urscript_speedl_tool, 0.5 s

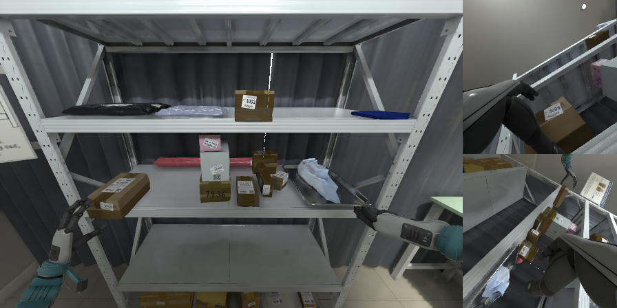R 399 314 348, 25 26 93, -97 0 26, 32, tips 15 14 125, 15 79 125, 7 43 74. L -455 383 408, 26 -17 95, 0 99 17, 96, tips 15 17 120, 21 -110 121, 4 -111 123. Base. Head 0 22. Camera 426, 0 37 93, 100 0 0

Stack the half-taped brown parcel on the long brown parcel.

speedl(in_tool([0.000, 0.000, 0.000, 0.00, 0.00, 0.00]), a=5) # right
rq_move(170) # right
set_thumb([0.000, 0.000, 0.000]) # right
set_index([0.000, 0.000, 0.000]) # right
set_middle([0.000, 0.000, 0.000]) # right
speedl(in_tool([-0.013, 0.008, 0.031, 0.01, -0.05, 0.00]), a=5) # left
rq_move(0) # left
set_thumb([0.000, 0.000, 0.000]) # left
set_index([0.000, 0.000, 0.000]) # left
set_middle([0.000, 0.000, 0.000]) # left
set_base([0.000, 0.000, 0.000])
set_head([0.00, 0.00])
